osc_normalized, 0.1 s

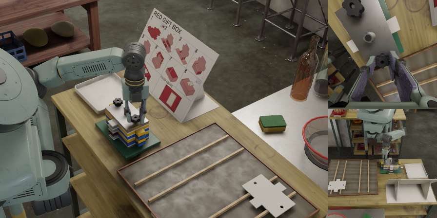R 545 235 134, 0 0 -100, 99 -13 0, 31. Base. Camera 275 -860 1126, 24 72 -65, 95 -30 3

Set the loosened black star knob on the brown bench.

[0.000, 0.000, 0.000, 0.000, 0.000, 0.330, 0.58, 0.000, 0.000, 0.000]
